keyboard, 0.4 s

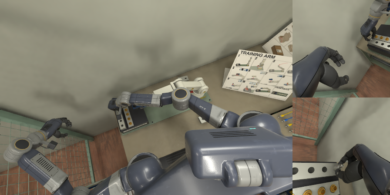R -325 926 317, -2 100 0, -98 -2 18, 4, tips 16 33 124, 16 59 125, 7 45 63, -10 43 56, -22 41 51. L -512 702 144, 0 100 0, -10 0 -100, 34, tips 15 -22 124, 24 -71 125, 6 -71 125, -10 -40 66, -21 -39 60. Base. Camera 1065, -12 91 40, 99 13 0

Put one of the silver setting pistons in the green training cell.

R> z8 thumb 0 -6 1 index -1 7 1 middle 0 0 1
